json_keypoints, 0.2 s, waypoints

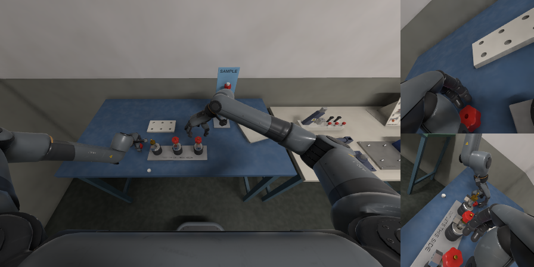R 530 12 175, -4 -1 -100, 3 100 -1, 55, tips 17 11 124, 27 82 125, 6 82 125, -13 40 66. L 563 367 17, -1 1 -100, -93 -36 0, 55, tips 17 -11 123, 27 -82 125, 6 -82 124, -13 -40 67. Base. Head 0 52. Camera 125 0 696, 62 0 -79, 0 -100 0
{"right": {"points": [534.3, 12.7, 295.2, 528.7, -25.7, 175.7, 530.7, 49.3, 175.0], "thumb": [17.0, 10.7, 123.7], "index": [26.8, 82.0, 124.8], "middle": [5.6, 82.3, 124.8], "ring": [-13.1, 40.1, 66.4]}, "left": {"points": [563.7, 365.8, 137.4, 528.2, 353.4, 17.4, 598.0, 380.2, 17.3], "thumb": [17.2, -11.1, 123.4], "index": [26.8, -82.2, 124.6], "middle": [5.6, -82.4, 124.4], "ring": [-13.1, -40.2, 66.5]}, "base": [0.0, 0.0, 0.000], "head": [0.000, 0.906]}

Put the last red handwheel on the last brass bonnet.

{"right": {"points": [534.1, 12.6, 295.3, 528.5, -25.9, 175.7, 530.5, 49.2, 175.1], "thumb": [16.3, 10.6, 123.8], "index": [26.8, 81.9, 124.8], "middle": [5.6, 82.2, 124.8], "ring": [-13.4, 40.1, 65.6]}, "left": {"points": [563.9, 365.0, 136.6, 532.3, 354.2, 16.6, 594.7, 378.0, 16.6], "thumb": [17.2, -17.6, 123.4], "index": [26.3, -76.7, 124.6], "middle": [5.6, -76.9, 124.4], "ring": [-13.2, -40.4, 66.0]}, "base": [-0.1, 0.1, -0.001], "head": [-0.007, 0.907]}
